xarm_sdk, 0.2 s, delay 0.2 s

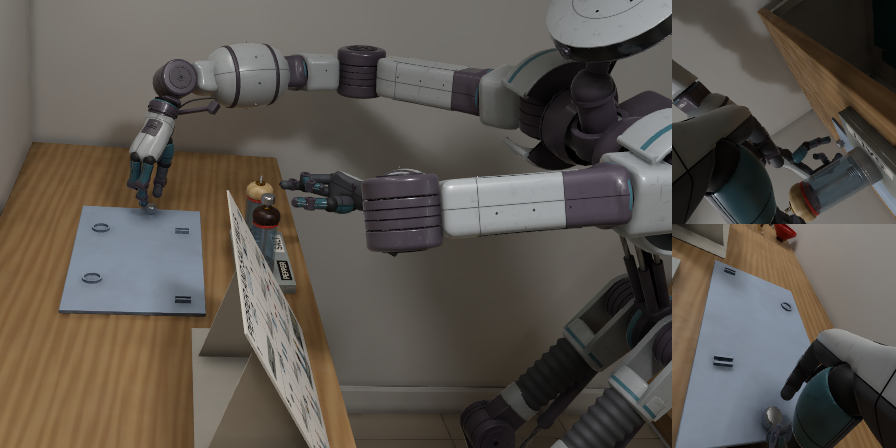R 833 -466 53, 0 -1 -100, 62 79 0, 20, tips 21 30 153, 23 86 155, 8 54 93. L 569 -289 133, 100 1 0, -1 100 1, 43, tips 22 -14 153, 22 -101 155, 8 -54 93. Base. Camera 1065 1231 809, -33 -85 -42, -94 30 13
right.set_servo_cartesian([833.2, -466.1, 53.3, -179.8, 0.4, 141.9])
right.set_gripper_position(144)
right.move_thumb(21.3, 29.9, 153.3)
right.move_index(22.7, 86.4, 154.5)
right.move_middle(8.4, 54.5, 93.1)
left.set_servo_cartesian([569.2, -289.0, 133.1, 77.0, 89.4, 77.3])
left.set_gripper_position(309)
left.move_thumb(21.8, -13.9, 153.3)
left.move_index(21.6, -101.1, 154.7)
left.move_middle(8.1, -54.1, 92.9)
base.move(0.0, 0.0, 0.0)

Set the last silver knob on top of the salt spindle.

right.set_servo_cartesian([832.6, -464.4, 29.9, -180.0, 0.3, 141.9])
right.set_gripper_position(146)
right.move_thumb(21.4, 29.6, 153.3)
right.move_index(22.6, 86.6, 154.5)
right.move_middle(8.1, 54.5, 93.4)
left.set_servo_cartesian([569.4, -289.3, 132.9, 77.2, 89.4, 77.5])
left.set_gripper_position(308)
left.move_thumb(21.7, -14.2, 153.3)
left.move_index(21.3, -100.5, 154.7)
left.move_middle(8.1, -54.0, 92.9)
base.move(0.1, 0.0, 0.0)
